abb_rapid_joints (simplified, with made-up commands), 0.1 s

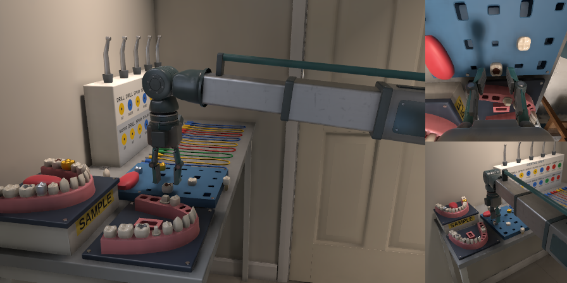R joints 5 95 149 150 0 -95 85, 803 -70 909, 0 0 -100, -100 0 0, 39. Torso joints 584. Base. Camera 538 674 1241, 19 -94 -30, -98 -20 -1
MoveAbsJ [5.3,94.7,149.0,149.8,0.1,-94.8,84.6], v10, fine, tool0;
g_MoveTo 39.1;
Set_torso [584.1];
Set_base [0.0,0.0,0.0];

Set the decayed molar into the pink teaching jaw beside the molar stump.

MoveAbsJ [5.3,93.6,148.4,149.1,0.1,-93.6,84.5], v80, fine, tool0;
